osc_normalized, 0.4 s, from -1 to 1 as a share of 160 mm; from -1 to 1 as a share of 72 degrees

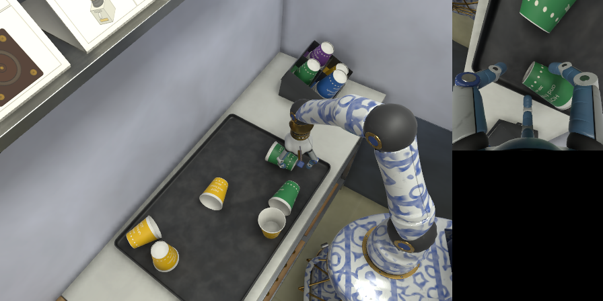R 348 -275 66, 0 -1 -100, 91 -41 0, 79, tips 0 -47 147, 41 24 146, -41 24 146. Base. Camera 399 397 1111, 15 -54 -83, -98 -16 -7

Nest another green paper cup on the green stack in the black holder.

[-0.001, -0.003, -0.161, 0.001, 0.002, -0.001, 0.07, 0.000, 0.016, -0.003, -0.014, -0.010, -0.003, 0.015, -0.008, -0.003, 0.000, 0.000, 0.000]
